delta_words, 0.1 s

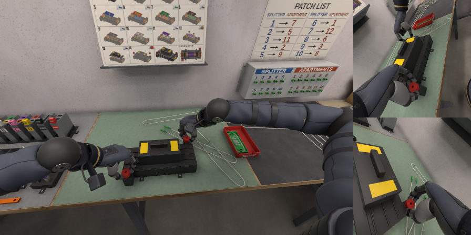R 47 448 419, 0 100 0, -65 1 76, 19, tips 15 31 124, 24 66 126, 7 64 125, -10 40 59, -21 40 54. L -173 448 262, -1 100 -1, -62 -1 -78, 20, tips 16 -29 124, 24 -64 125, 6 -65 125, -10 -40 61, -21 -40 55. Base. Head -20 39. Camera 518, 0 63 78, 100 0 0

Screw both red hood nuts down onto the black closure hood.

R left 1 up 1 near 1 cw 21 close 15t503515495i498490497m500492497r500501498l500501499 L up 1 cw 20 tipright 1 close 15t500487496i499506498m500507498r500500499l500500498 B500500500
